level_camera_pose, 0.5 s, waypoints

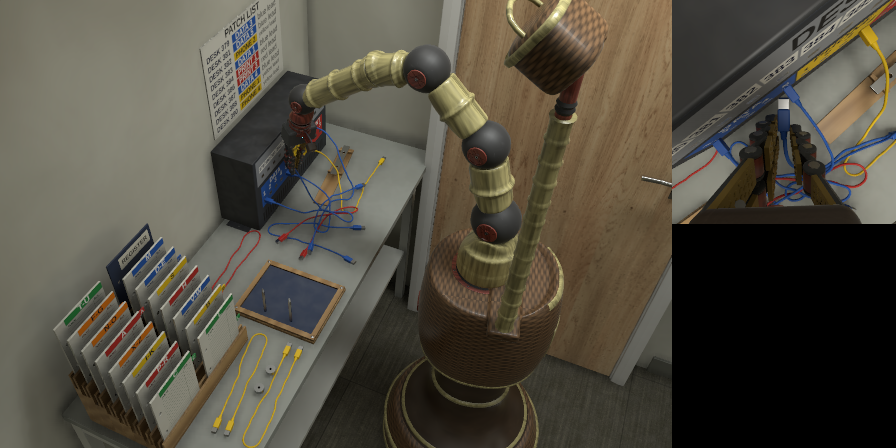R -130 1333 1595, -14 98 17, 86 4 51, 13. Camera 2308, 0 71 71, 100 0 0
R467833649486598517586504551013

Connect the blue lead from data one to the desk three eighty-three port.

R476822655479598507543503590000
